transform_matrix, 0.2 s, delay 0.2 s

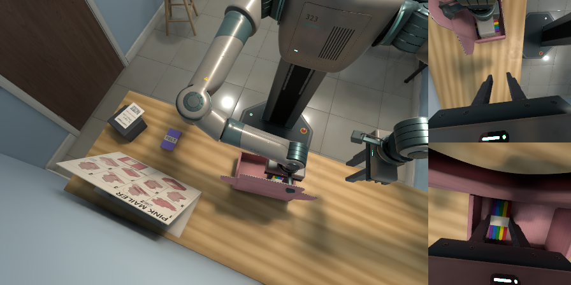R 532 32 857, 9 1 -100, 13 -99 0, 50. L 478 213 1067, -1 0 -100, -99 -12 1, 40. Base. Camera 794 -88 1753, -35 -18 -92, -37 93 -5
right matrix: 0.988 0.128 0.086 0.532 0.127 -0.992 0.009 0.032 0.086 0.002 -0.996 0.857; gripper: 0.050
left matrix: 0.120 -0.993 -0.006 0.478 -0.993 -0.120 0.005 0.213 -0.006 0.005 -1.000 1.067; gripper: 0.040
base: 0.000 0.000 0.000

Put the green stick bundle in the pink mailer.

right matrix: 0.988 0.128 0.085 0.533 0.127 -0.992 0.008 0.031 0.085 0.003 -0.996 0.856; gripper: 0.065
left matrix: 0.120 -0.993 -0.006 0.479 -0.993 -0.120 0.007 0.213 -0.007 0.005 -1.000 1.067
